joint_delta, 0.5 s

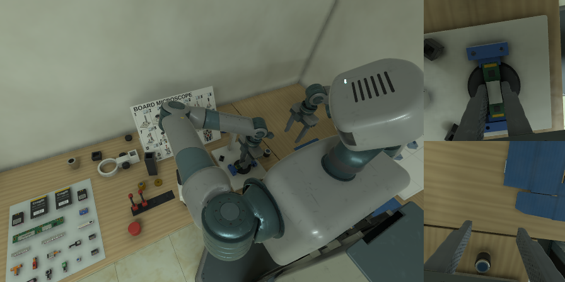R joints 76 79 -88 138 -101 84 -30, 385 -385 140, 0 0 -100, -100 1 0, 70. L joints 81 -1 -107 111 76 -80 24, 384 -102 52, 0 4 -100, -100 2 0, 23. Torso joints 754. Base. Camera -17 361 909, 54 -35 -77, -46 -88 8

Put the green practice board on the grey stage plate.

L494511500509482514501477 B500500500
